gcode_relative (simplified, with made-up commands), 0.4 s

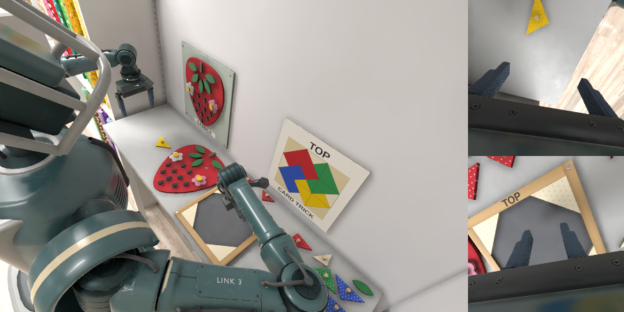R 429 -166 67, 26 -5 -97, -23 -97 -1, 45. L 371 404 172, 0 0 -100, -100 -9 0, 110. Base. Camera 79 -434 742, 52 49 -70, 75 -66 9

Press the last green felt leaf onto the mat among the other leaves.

T1 G91 G1 X38.2 Y-104.2 Z0.9 A-1.6 B-6.0 C-11.8 S45.0
